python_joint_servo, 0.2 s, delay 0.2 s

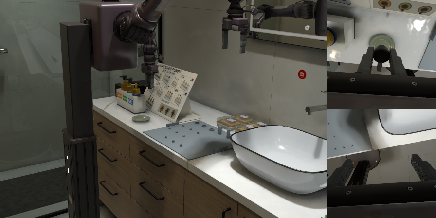R joints -22 139 31 102 -78 43 130, 460 -318 499, 0 0 -100, 0 -100 0, 110. L joints 73 77 -91 104 -74 -8 -56, 405 392 196, 1 0 -100, 15 -99 0, 28. Torso joints 884. Base. Camera -519 -1685 746, 42 86 -29, 90 -44 0
right.servo_j([-0.381, 2.424, 0.536, 1.783, -1.355, 0.750, 2.267])
right.gripper.move(0.110)
left.servo_j([1.281, 1.345, -1.586, 1.818, -1.288, -0.138, -0.971])
left.gripper.move(0.028)
torso.move(0.884)
base.move(0.000, 0.000, 0.000)

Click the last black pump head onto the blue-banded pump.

right.servo_j([-0.382, 2.425, 0.536, 1.782, -1.355, 0.750, 2.267])
left.servo_j([1.280, 1.536, -1.548, 1.718, -1.303, -0.050, -1.255])
left.gripper.move(0.020)
